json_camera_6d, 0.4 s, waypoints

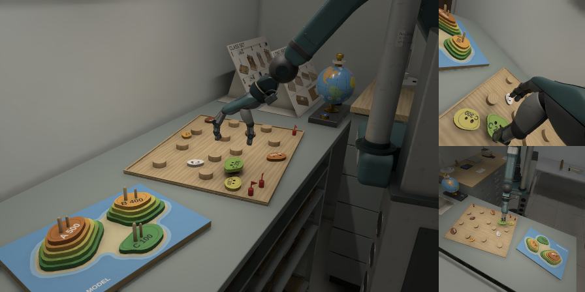R 40 -22 1071, -6 93 37, -95 -17 28, 77, tips 15 1 124, 21 92 126, 4 93 126. Base. Camera 541, 3 -91 -40
{"arm": {"position": [0.040, -0.022, 1.071], "rotation": [-0.320, 0.337, -0.886, -0.946, -0.173, 0.276], "gripper": 0.077, "thumb": [0.015, 0.001, 0.124], "index": [0.021, 0.092, 0.126], "middle": [0.004, 0.093, 0.126]}, "base": [0.000, 0.000, 0.000]}

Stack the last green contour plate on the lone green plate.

{"arm": {"position": [0.040, -0.023, 1.070], "rotation": [-0.320, 0.338, -0.885, -0.946, -0.173, 0.276], "gripper": 0.076, "thumb": [0.015, 0.001, 0.124], "index": [0.021, 0.093, 0.126], "middle": [0.004, 0.093, 0.126]}, "base": [0.058, 0.001, 0.037]}
